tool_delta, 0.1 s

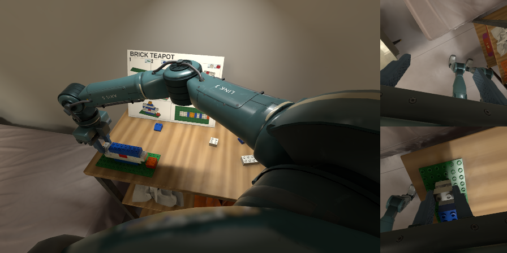R -306 470 357, -1 100 -1, 21 1 98, 31. L -548 250 20, 0 100 0, 78 0 63, 110. Base. Head -39 46. Camera 547, 0 72 69, 100 0 0

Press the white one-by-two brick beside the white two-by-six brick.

R500500505500500500469 E501500
